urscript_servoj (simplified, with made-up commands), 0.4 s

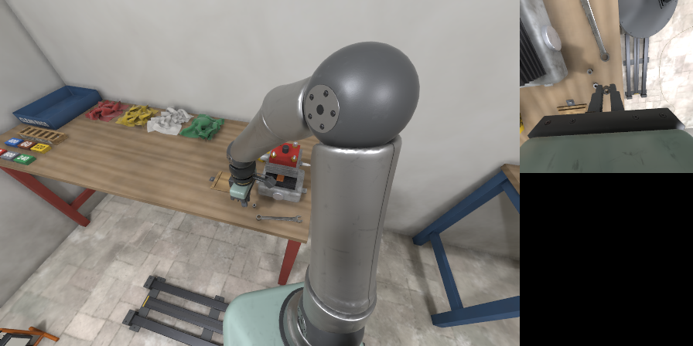R joints 1 16 21 128 -9 38 -35, 406 118 93, 0 0 -100, -88 47 0, 12. Torso joints 471. Head -10 48. Camera 10 137 680, 65 -11 -75, -17 -99 0
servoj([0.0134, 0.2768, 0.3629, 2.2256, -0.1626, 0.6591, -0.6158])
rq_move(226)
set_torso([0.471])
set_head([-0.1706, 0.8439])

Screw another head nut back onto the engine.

servoj([0.2207, 0.1787, 0.4374, 2.0499, -0.0900, 0.9334, -1.3300])
rq_move(255)
set_head([-0.1730, 0.8437])
